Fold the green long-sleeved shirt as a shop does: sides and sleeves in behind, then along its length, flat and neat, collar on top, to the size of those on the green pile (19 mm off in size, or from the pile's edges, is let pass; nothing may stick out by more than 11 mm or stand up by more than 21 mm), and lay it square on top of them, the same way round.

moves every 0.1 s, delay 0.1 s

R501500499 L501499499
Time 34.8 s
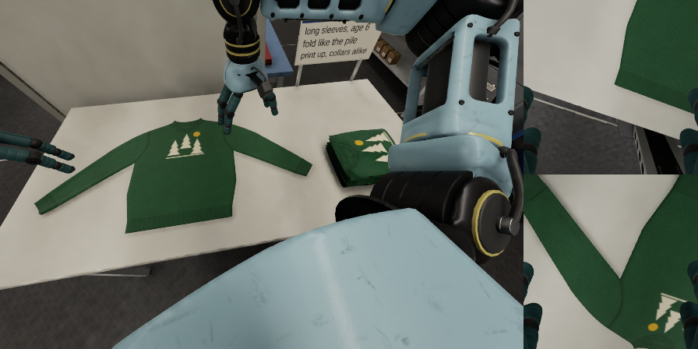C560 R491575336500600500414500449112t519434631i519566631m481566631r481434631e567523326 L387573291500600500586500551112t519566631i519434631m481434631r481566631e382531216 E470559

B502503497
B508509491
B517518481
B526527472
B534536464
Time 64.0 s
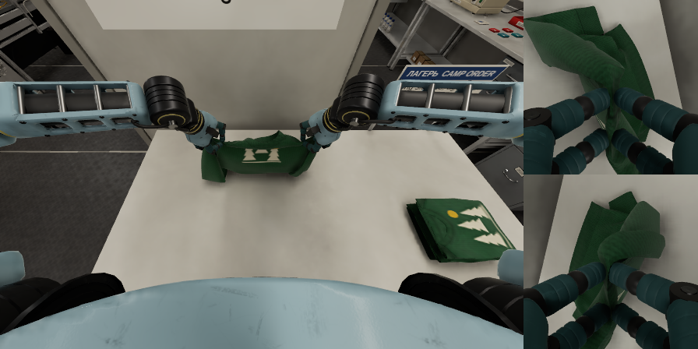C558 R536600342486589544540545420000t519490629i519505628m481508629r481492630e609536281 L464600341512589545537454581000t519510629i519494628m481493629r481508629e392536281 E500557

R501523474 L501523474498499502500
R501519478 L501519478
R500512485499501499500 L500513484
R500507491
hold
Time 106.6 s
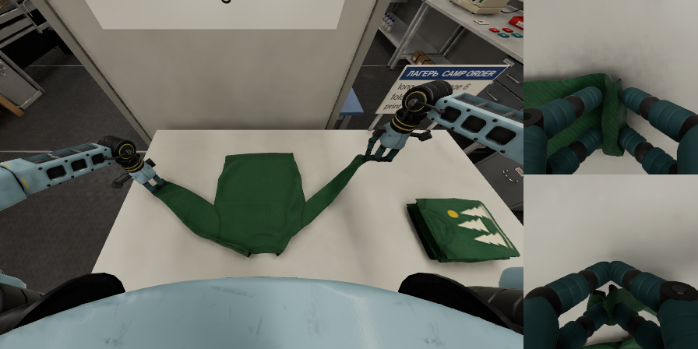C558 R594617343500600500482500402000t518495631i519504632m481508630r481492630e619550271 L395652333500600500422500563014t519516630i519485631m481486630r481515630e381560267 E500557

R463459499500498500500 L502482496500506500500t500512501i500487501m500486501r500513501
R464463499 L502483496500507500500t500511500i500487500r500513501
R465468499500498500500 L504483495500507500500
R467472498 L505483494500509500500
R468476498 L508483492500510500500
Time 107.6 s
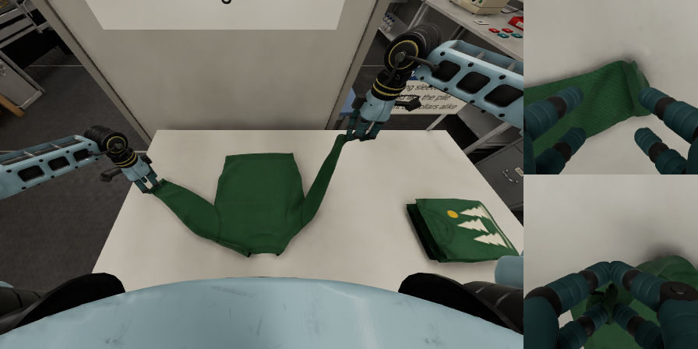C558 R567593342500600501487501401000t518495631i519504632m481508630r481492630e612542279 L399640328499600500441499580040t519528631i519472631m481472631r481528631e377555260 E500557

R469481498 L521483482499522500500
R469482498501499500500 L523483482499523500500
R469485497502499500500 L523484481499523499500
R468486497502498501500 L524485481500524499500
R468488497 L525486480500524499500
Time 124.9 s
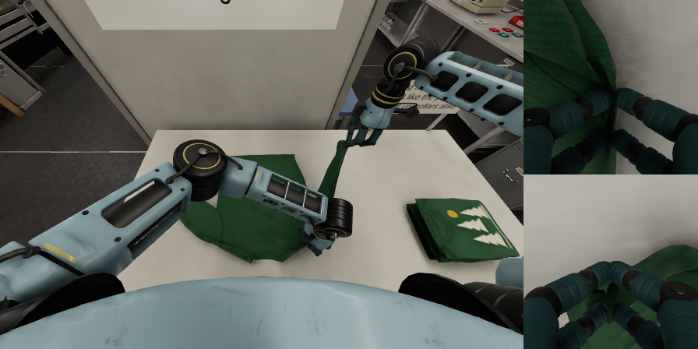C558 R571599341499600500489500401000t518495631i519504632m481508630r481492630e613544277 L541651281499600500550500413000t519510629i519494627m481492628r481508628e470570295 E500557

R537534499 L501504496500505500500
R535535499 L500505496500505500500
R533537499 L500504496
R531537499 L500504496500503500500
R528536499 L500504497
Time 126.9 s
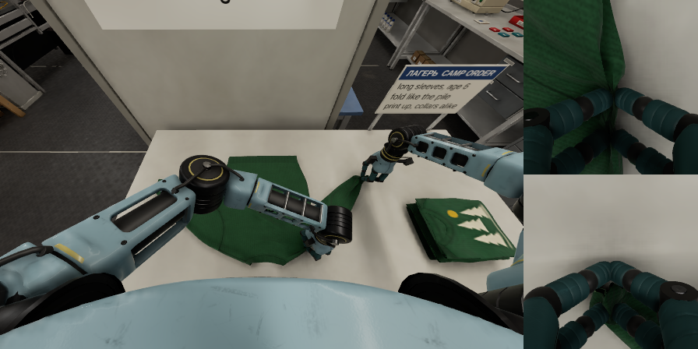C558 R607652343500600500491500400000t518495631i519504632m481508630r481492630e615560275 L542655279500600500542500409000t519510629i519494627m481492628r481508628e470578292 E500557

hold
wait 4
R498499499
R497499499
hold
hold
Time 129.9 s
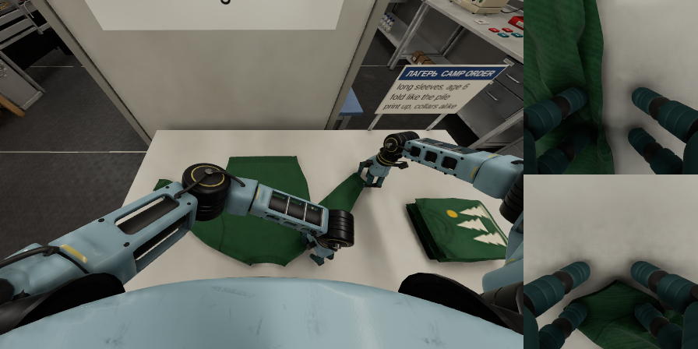C558 R606657343500600500491500400030t519477631i519523631m481528630r481472630e613563277 L543657278500600500542500409034t518523631i519474631m481474631r481523631e470582290 E500557

Rm500505501r500496501 L499501499i500494500
Rm500504501r500497501 Lm500495500
Rm500503501r500499501 Li500498501m500498500r500501500e501499500
Rm500502501r500500501 L499501499i500500501m500501501
Rm500501501r500501501 Li500502501m500502501
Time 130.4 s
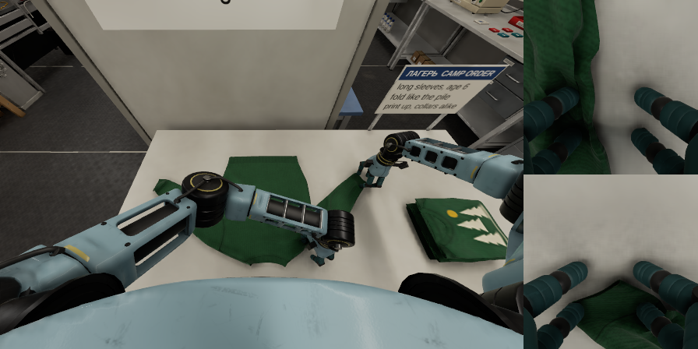C558 R606657343500600500491500400033t519475631i519525631m481529631r481470631e613563277 L543657277500600500542500409040t518525631i519469631m481468631r481525631e469586288 E500557

Rm500500501r500502501 Li500503501m500503501
Rm500499501r500503501 Li500504501m500504500
Li500504500m500505500
Rm500498500r500503500 Li500505500m500505500
Rm500498500 Li500505500m500505500
Rm500498500r500503500 Li500505500
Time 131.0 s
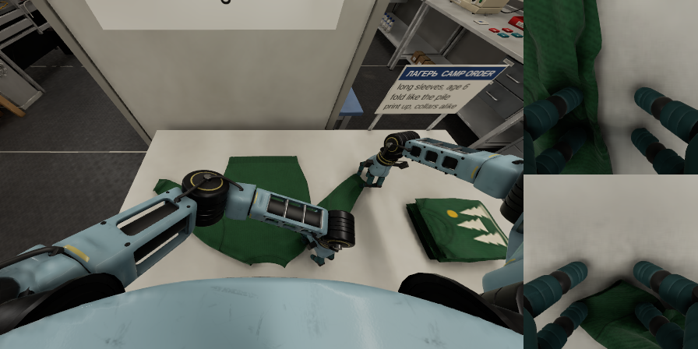C558 R607657343500600501491500400033t519475631i519525631m481528632r481473632e613563277 L543657277500600500542501409037t518525631i519472631m481473631r481525631e470585288 E500557

Rm500498500 Lm500503500
Rm500497500r500502500 Li500503500m500503500
hold
R499499499 L499501499
R497495500500499500500m500498500r500501499 L499498499500498500500m500501500
R494489501m500498500r500502499 L499494500500497500500i500501500m500499500
R491481502 L499489501500495500500
R488474503500499500500m500500499r500501500 L498484502500493500500t500501500i500499500m500498500r500501500
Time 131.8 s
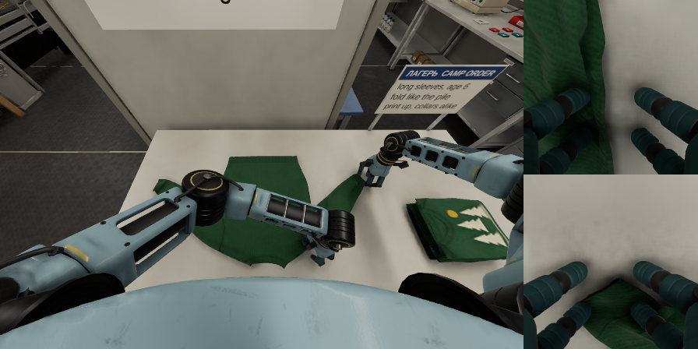C558 R606656343500600500492500400033t519475631i519525631m481524631r481476631e613562276 L543656277499600500544501410033t518525631i519477631m481477631r481525631e469585288 E500557

R487471503m500501500r500499500 L498482503500492499500i500498500m500498500
R487471503t500501500i500499500m500501500r500499500 L499482502500492499500
R489475503 L499485502500493500500i500498500
R491480502500499500500 L500488501500495500500
R494487501 L499492501
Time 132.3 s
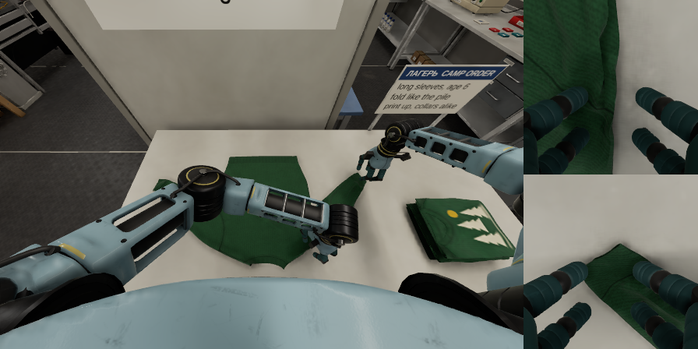C558 R602646345500600500493500400032t519476631i519524631m481524631r481476631e615559275 L543650278500600500552500415035t518526631i519475631m481475631r481526631e468583290 E500557

L499495500500498500500
hold
hold
hold
hold
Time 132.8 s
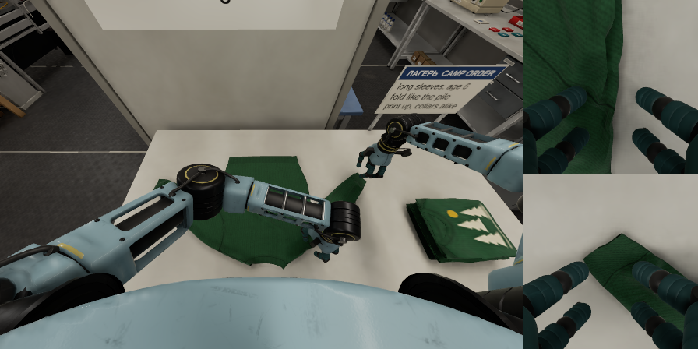C558 R600643345500600500494500400031t519476631i519524631m481524631r481476631e615558275 L543648279500600500555500416036t518526631i519474631m481474631r481526631e468582290 E500557

hold
Re499501502 Le501503500
R499498499e500504501 L499499499e501506501
Re501507499 Le500509502
Re502511498 Le500511503
Re502514497 Le501513504
Re503516497 Le501515504
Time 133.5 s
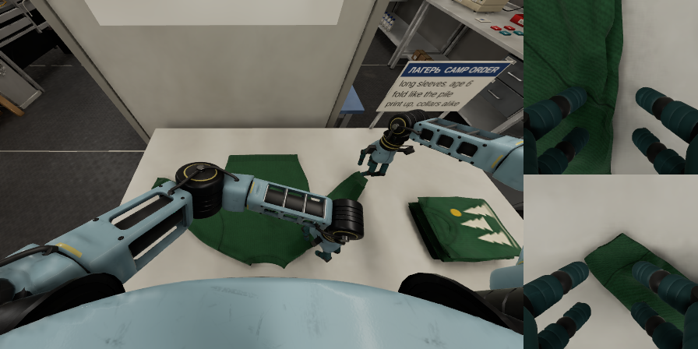C558 R600639345500600500494500400031t519476631i519524631m481524631r481476631e615556275 L543644279500600500555500416036t518526631i519474631m481474631r481526631e468581291 E500557

Re503518496 Le501516505
Re503520496 Le501517505
Re503521497 Le502518504
Re502521497 Le502518504
Re502521497 Le502518504
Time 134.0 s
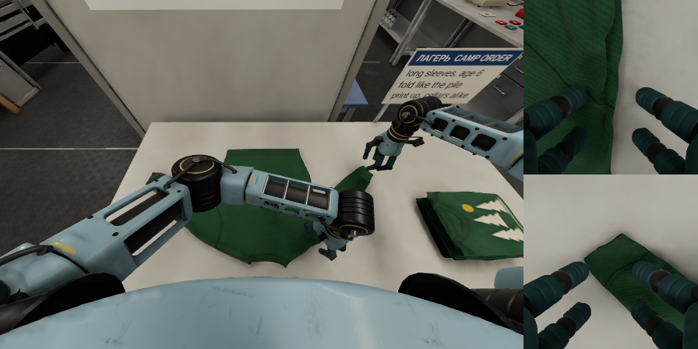C558 R600629345500600501494500400031t519476631i519524631m481524631r481476631e617552273 L543634279500600500555500416036t518526631i519474631m481474631r481526631e468577293 E500557

Re501521498 Le503518503
Re501520499 Le503516503
R499500499e500517499 L499500499e503515502
Re500514500 Le503512502
hold
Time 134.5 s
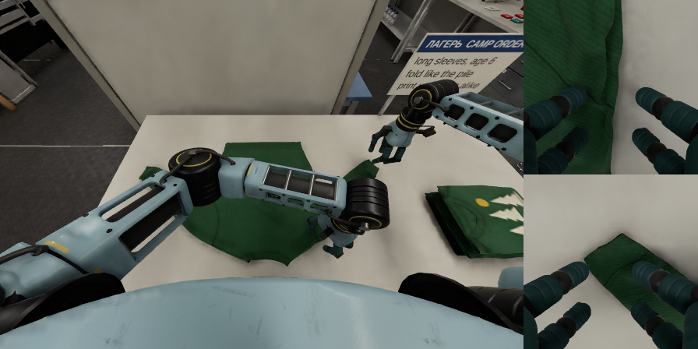C558 R600619345500600500494500400031t519476631i519524631m481524631r481476631e618549271 L543624279500600500555500416036t518526631i519474631m481474631r481526631e468573294 E500557

R499500499e500509501 L499501499e502507500
hold
hold
hold
hold
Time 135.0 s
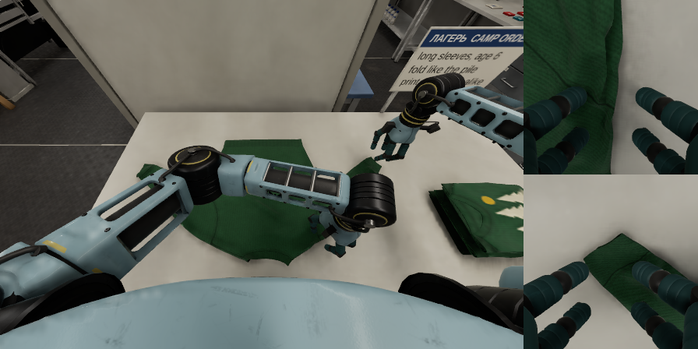C558 R600616345500600500494500400031t519476631i519524631m481524631r481476631e618549271 L543621279500600500555500416036t518526631i519474631m481474631r481526631e468573294 E500557

hold
R498499498 B500499501
R497499498 L497499499 B500497501
R496499497500501500500 L495499498500501500500 B500495502
R496499496 L494499497 B501494503
R494499495 L492500497 B501492504
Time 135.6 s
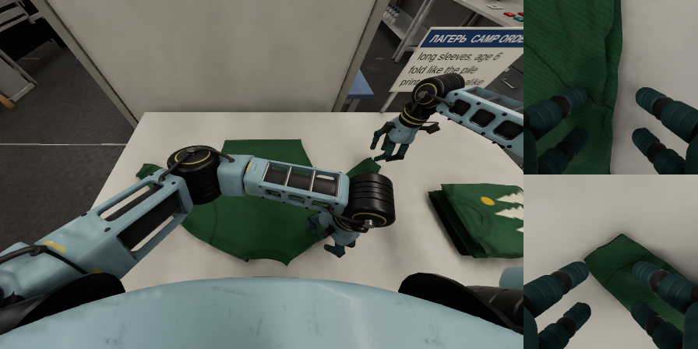C558 R600616345500600500493500400031t519476631i519524631m481524631r481476631e618550271 L542621279500600500554500416036t518526631i519474631m481474631r481526631e468573295 E500557

R492499494500501500500 L490500496500501500500 B501491505
R491499493 L488500496500502500500 B501489506
R490499491500502500500 L486500495 B501488507
R489499491500502500500 L485500495500502500500 B501486507
R489500491500502500500 L484500495500502500500 B501485507
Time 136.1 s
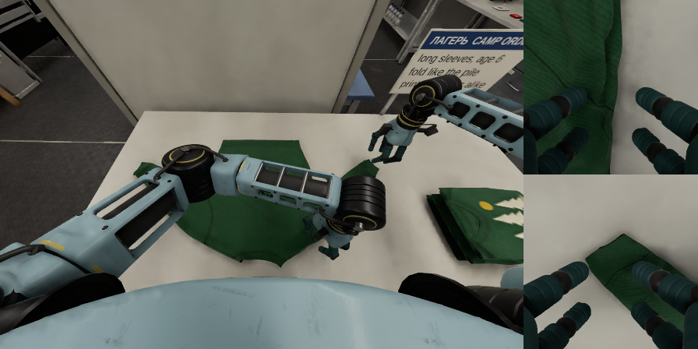C558 R597616343500600500492500400031t519476631i519524631m481524631r481476631e618550269 L538621277500600500553500415036t518526631i519474631m481474631r481526631e465574296 E500557

R488499490500502500500 L483500495500502500500 B502484508
R487500490500502500500 L482500495500502500500 B502484509
R486499490500503500500 L481500495500502500500 B502483509
R486499490 L481500494500502500500 B502483508
R486499489500502500500 L481499494500502501500 B502483508
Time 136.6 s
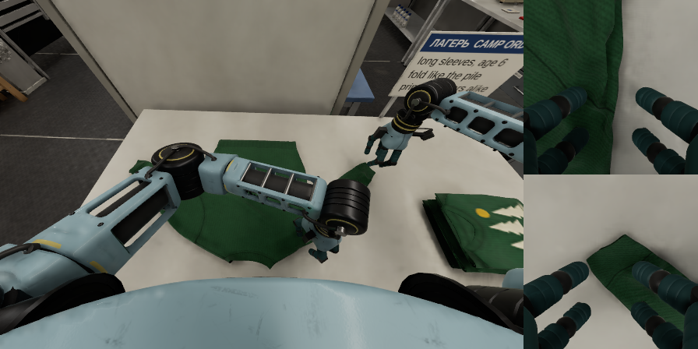C558 R592616339500600500488500401031t519476631i519524631m481524631r481476631e619550268 L532621276500600500550500414036t518526631i519474631m481474631r481526631e459574297 E500557

R487499489500502500500 L481500494500502501500 B501483509
R486499490500502500500 L481499495500503501500 B501483509
R486499490500502500500 L482500495 B501484508
R487499491500502500500 L483500496500502500500 B502485508
R487500491499502500500 L483500496500502500500 B502486508
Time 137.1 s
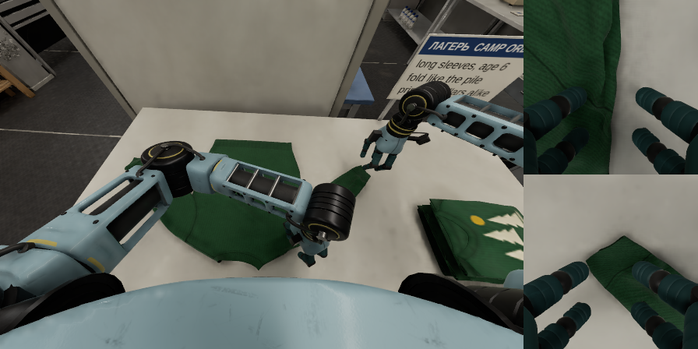C558 R587616335500600501486501401031t519476631i519524631m481524631r481476631e620550267 L525621274500600500547500412036t518526631i519474631m481474631r481526631e453575299 E500557

R488499492500502500500 L484499496 B502487507
R489499492500502500500 L486499497500502500500 B501488506
R491499493 L487499496 B501489505
R492499494 L489500497e492504500 B501491505
R493499495500501500500 L490500497500501500500 B500493504
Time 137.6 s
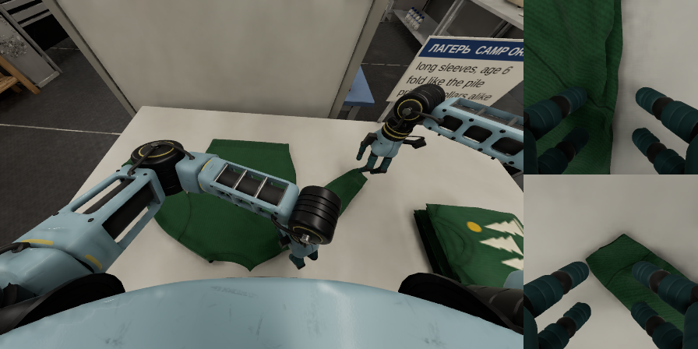C558 R583616333500600501483501401031t519476631i519524631m481524631r481476631e620550266 L520621273500600500545500411036t518526631i519474631m481474631r481526631e449575300 E500557

R494499496 L492500498 B500495503
R495499496500501500500 L494500498 B500496501
R497499497
L498500499
hold
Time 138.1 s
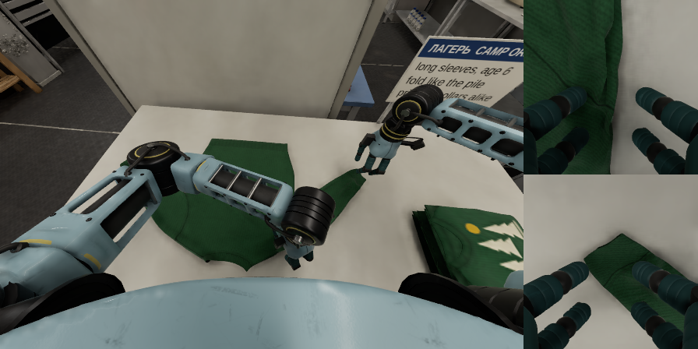C558 R582615332500600501482501402031t519476631i519524631m481524631r481476631e621550266 L517621272500600500545500411036t518526631i519474631m481474631r481526631e447575300 E500557

hold
hold
hold
R493498503 L500498500500497500500m500499500
R486496507500499500500m500498500 L501497501500493500500t500501500i500499500r500501500e501492503
R476494513m500499500r500501500 L502495503500488500500
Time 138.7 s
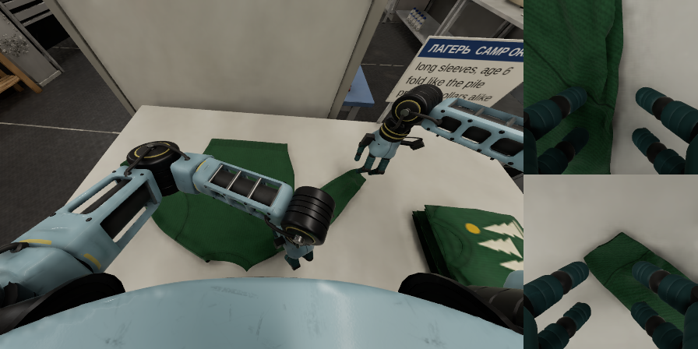C558 R581615332500600500482500402031t519476631i519524631m481524631r481476631e621550266 L517620272500600500546500411036t518526631i519474631m481474631r481526631e447575300 E500557

R469493517500498500500t500501500m500498500 L503494504500485500500i500498500m500499500r500502500
R463493520m500500499 L504493505500482500500r500501500e504492502
R459493522500498500500m500500499 L505493505500480500500t500501500m500498500r500501500e503488504
R456493523500498500500m500501500 L505493506500478500500r500501500e505488503
R455494524t500501500i500499500m500499500r500501500 L506494506500477500500
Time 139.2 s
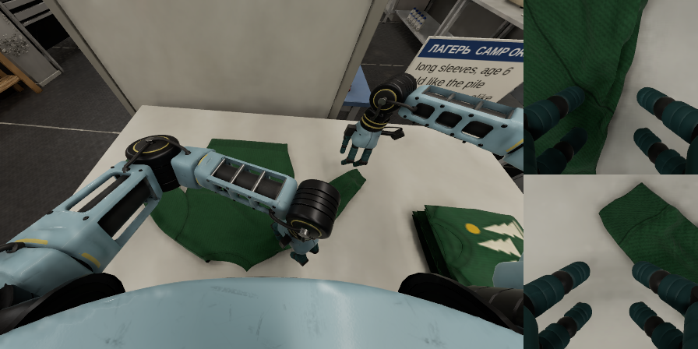C558 R569613339500600500484500401030t519477631i519524631m481523631r481476631e615549276 L519618274500600500564500423039t518527631i519472631m481473631r481527631e448572301 E500557

R456495523500498500500t500500501m500500501 L506495506500477500500
R457497522501498500500t500499500 L505496506500478499500
R459499521501498500500t500499500 L505498506501479499500
R460501520501498500500 L505499506501479499500
R459504519 L505501506500479500500
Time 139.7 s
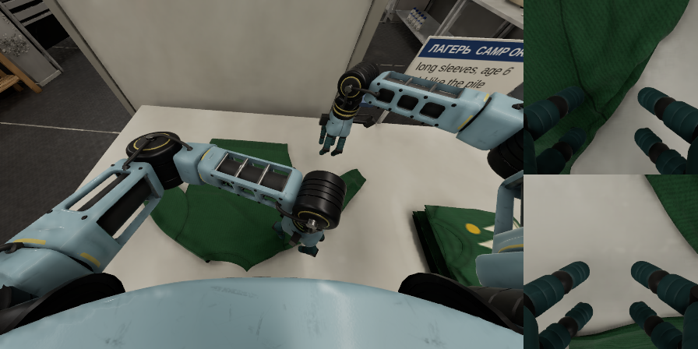C558 R553612348500600500487500401030t519477631i519523631m481523631r481477631e603548289 L522617277500600500584500446039t518528631i519472631m481472631r481528631e450570301 E500557

R459506519 L504502506500478500500
R459509519501498501500 L504503506500478500500
R460511519 L504503505500479500500
R462512517 L504503505500480500500
R466511516501499500500 L504504505500482500500
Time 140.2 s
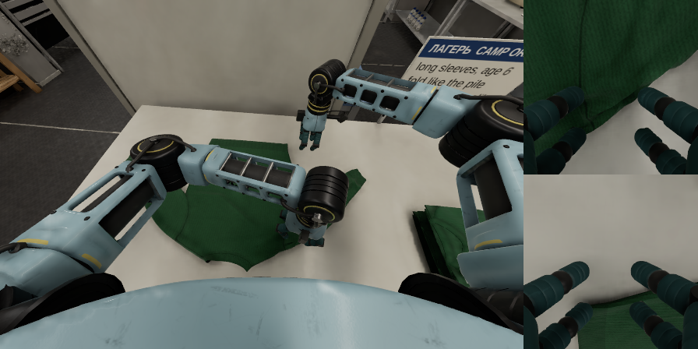C558 R537615356500600499489499401030t519476631i519523631m481523631r481477631e589550298 L524618280500600500596500472039t518528631i519472631m481472631r481528631e451572300 E500557

R471510513 L503503504501485500500
R477509510 L502503503501488500500
R485506506 L501502502501492500500
hold
hold
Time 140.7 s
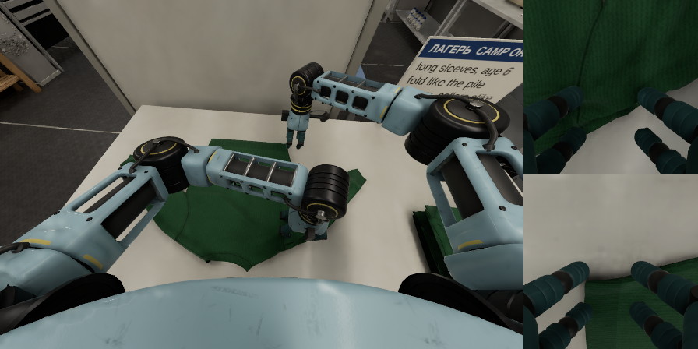C558 R528619361500600500490500401030t519476631i519523631m481523631r481477631e577553303 L525619281500600500599500490039t518528631i519472631m481472631r481528631e452573300 E500557

R499499499500499500500
R499499499
hold
hold
R499504499 L499504500
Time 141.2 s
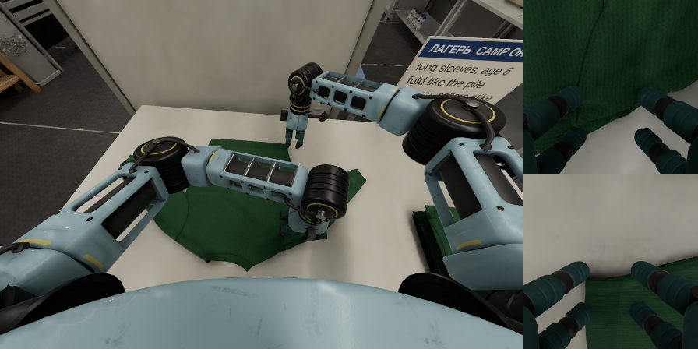C558 R527619361500600500491500400030t519476631i519523631m481523631r481477631e576553303 L525619281500600500600500491039t518528631i519472631m481472631r481528631e452573300 E500557

R499509499r500499501 L500509501
R499515499 L500515502
R498518500i500501500 L501518502
R498519500 L500519502
R498518499 L500518502
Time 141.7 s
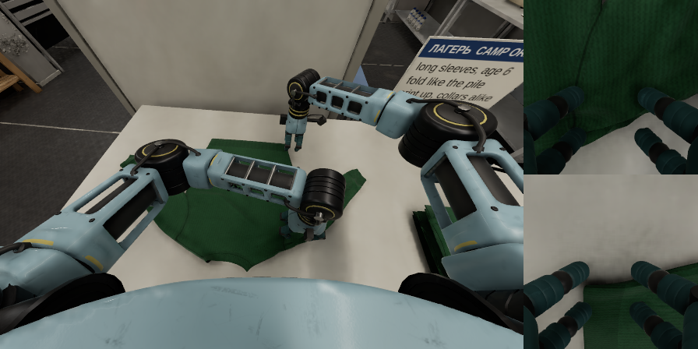C558 R527623361500600500491500400030t519476631i519523631m481523631r481476632e576555303 L525624282499600500600501491039t518528631i519472631m481472631r481528631e452574299 E500557

R499515499 L500515501
R499512499 L500512500
R500509499 L499510500
R500507499 L499507499
hold
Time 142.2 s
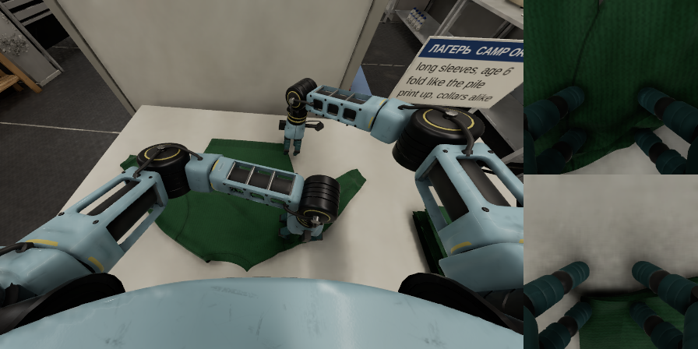C558 R527629361500600500491500400031t519476631i519524631m481523631r481476632e574558303 L526629283499600500600501490039t518528631i519472631m481472631r481528631e451576299 E500557

Rm500499499r500502499 Lt500499500i500502500m500502500r500499500
R499503498t500504499i500495499m500494498r500507498 L498504500t500495499i500508498m500508498r500492498
Rt500504500i500496500m500497500r500504500 L497504500t500489498i500516496m500516496r500484496
R499502497t500505498i500492498m500492498r500508498 L496503500t500482494i500527490m500527490r500473490
R500502497t500503500i500497501m500498501r500502501 L496503500t500477491i500533484m500533485r500468485
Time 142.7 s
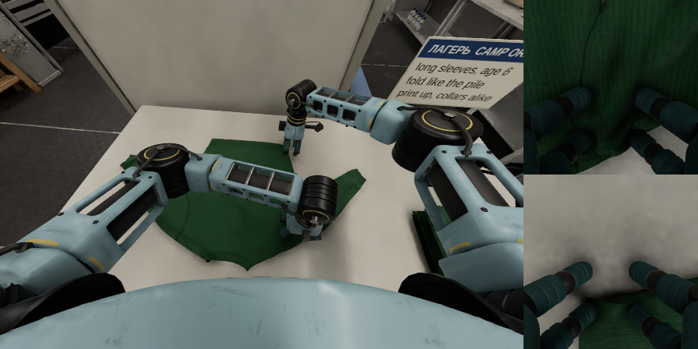C558 R527629361500600500491500400025t519480631i519521630m481520630r481480630e574558303 L525629283500600500600500490024t518521630i519481629m481481629r481519629e451576299 E500557

R500502497t500504499i500495499m500495499r500505499 L495502500t500482493i500525487m500525488r500476488
R500501496t500508498i500488496m500488497r500512496 L495500500t500491498i500512496m500515494r500486495
Rt500500501i500498500m500499500r500501500 Lt500493499i500509497m500512496r500488496
R499501496t500506499i500490497m500491498r500510497 L496499500t500491498i500513495m500515494r500486494
R499500496t500500502i500502503m500502503r500497503 L496500499t500490497m500516493r500485494
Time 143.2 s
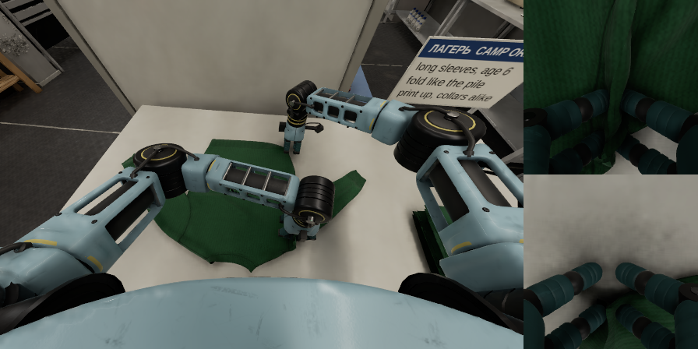C558 R527630360500600500491500400010t519485630i519512629m481512628r481488629e575558303 L524630283500600500600500491001t518511627i519494626m481491627r481508627e449576299 E500557

Rt500503499i500496499m500497500r500504499 L495500499t500488495i500517491m500519490r500482491
R499500496t500510496i500487494m500486494r500514494 L495501499t500486494i500519490m500521489r500479489
Rt500513494i500482491m500483492r500519491 L495501500t500484492i500522487m500524486r500476486
R500501496t500516493i500477487m500476487r500524487 L495501500t500482491i500524485m500526484r500474484
R500500496t500498504i500504505m500506503r500494503 L495501500m500527483
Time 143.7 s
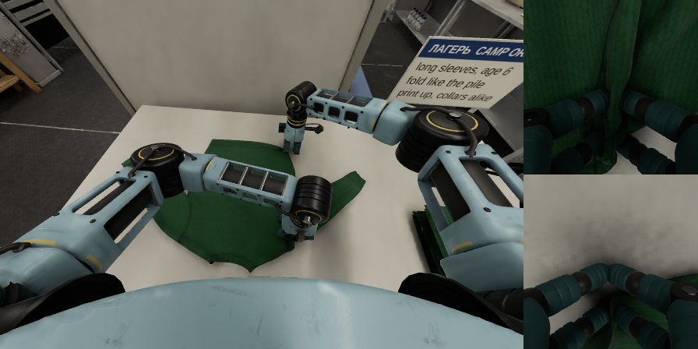C558 R526630359500600500491500400000t519493628i519504627m481508628r481492628e576558303 L522630283500600500600500490000t518511628i519494627m481492628r481508627e448576299 E500557

L495501500
R499501497t500500503i500503504 L495501500
R499501497t500504501i500498502 Li500524484
Rt500506500i500496500r500497501 Lr500473483
R500502498t500506500i500495500
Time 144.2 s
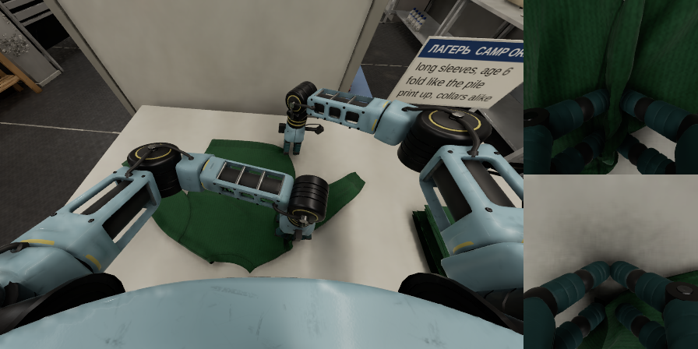C558 R526629358500600500491500400000t519493632i519507632m481511630r481488631e577558303 L521630284500600500600500490000t518511628i519495627m481492628r481508627e447576299 E500557

Rt500506499i500494499m500501500r500501500
Rt500512494i500482491m500485494r500516494
Rt500521487i500469480m500472485r500529484
Rt500526482i500462471m500466478r500534477
Rr500531479
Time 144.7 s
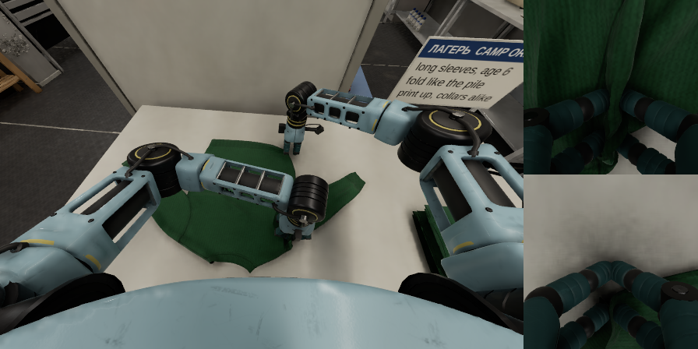C558 R526629358500600500491500400000t519496631i519505632m481508629r481492629e577558303 L521630284500600500600500490000t518511628i519495627m481492628r481508628e447576300 E500557

Ri500463472
Rt500524484
R499500500 L498498499
R499497500501500500500 L497494500e496502500
R497493500e500494500 L495489500
R496489500502500500500 L493484500i500525484
R494485500 L492480499t500481491
R493483500502500500500 L490479499
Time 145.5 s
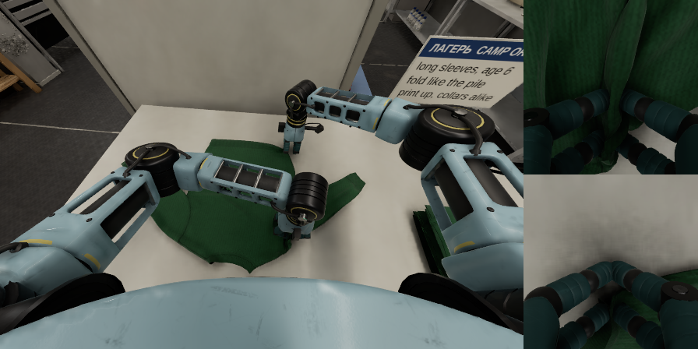C558 R526628358500600501491501400000t519496631i519505632m481508629r481492629e577556302 L520627283500600500600500491000t518511628i519494627m481492628r481508628e446576299 E500557

R492484500502500500500 L489480500
R491485501 L488481501t500481490m500528482
R490487501502500499500 L487483501i500526483
R488488501502500498500 L486484500500500499500
R486489501503500496500 L483485500
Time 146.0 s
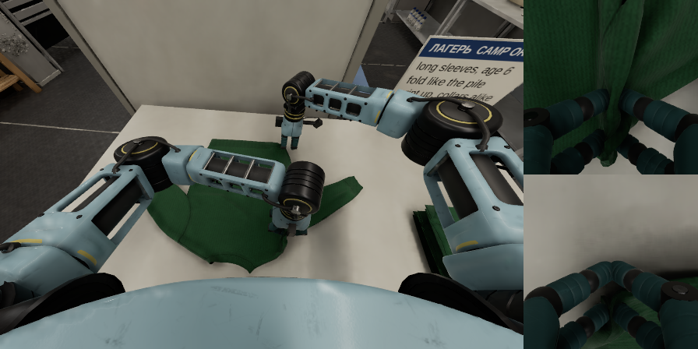C558 R523622359500600503491503400000t519496631i519505632m481508629r481492629e576553303 L516619284500600500600500491000t518510629i519494627m481492628r481508628e442573301 E500557

R483489501503500495500 L481485501500500498500e478490502
R482490502503501493500 L478487501499500498500e474483503
R481491502503500492500 L477488501499500497500e471482502
R481493502503500491500 L477491501e471488500
R482495502503500492500 L478493500500500497500
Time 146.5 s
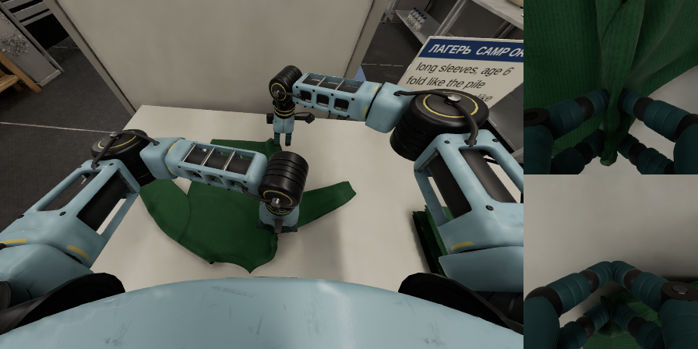C558 R517618360508599507491508401000t519496631i519505632m481508629r481492629e566551305 L508614284503600500600497491000t518510629i519494627m481492628r481508628e431568301 E500557

R483497501503500492500 L479496501500500497500
R484499500503500493500 L480499501499500497500
R484501500503500493500 L480503501499500497500
R485503500503500493500 L480506501499500496500
R486505500503501492500 L480508500500500496500
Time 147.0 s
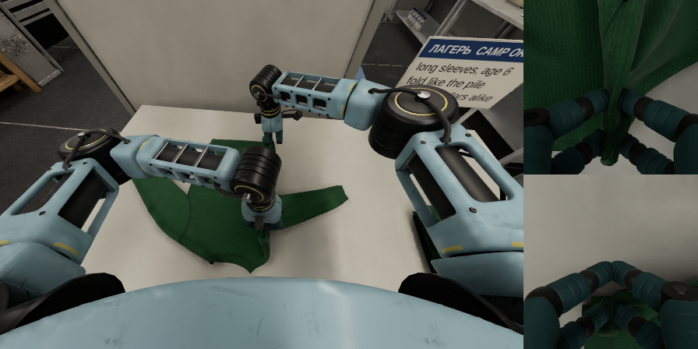C558 R511617361518598510492512401000t519496631i519505632m481508629r481492629e558550305 L501613285507600499599493491000t518510629i519494627m481492628r481508628e423568300 E500557

R487505500503501493500 L481509501500500496500
R488505500503500493500 L483509500500500496500
R490505499503500494500 L486510500
R492505499503500494500 L489510500499500497500
R494506499502500495500 L491511500
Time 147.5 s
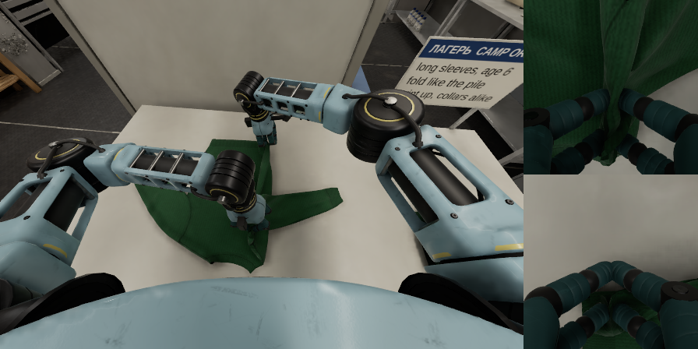C558 R506619361527595513493516402000t519496631i519505632m481508629r481492629e548552304 L494616286513599499599487491000t518510629i519494627m481492628r481508628e412569295 E500557

R495506499502500496500 L492511500500500498500
R495506499502500496500 L492512500500500498500
R496506499502500496500 L493512500500500498500
R496506499502500496500 L494512500500500498500
R498505499 L496511499
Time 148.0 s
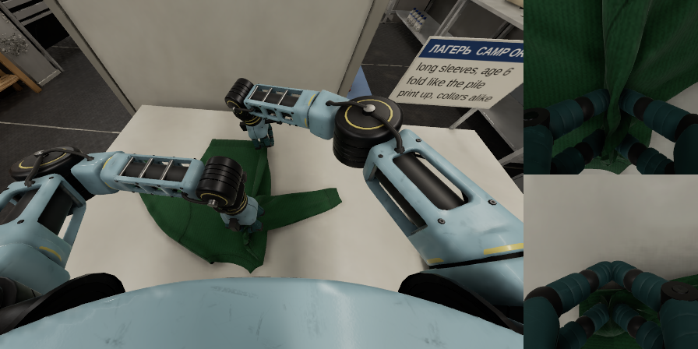C558 R504622361533593516494519402000t519496631i519505632m481508629r481492629e541555303 L490621286516599498598484491000t518510629i519494627m481492628r481508628e405572290 E500557

R499504499501500498500 L497509499500500499500
L499506499
R500501499
hold
hold
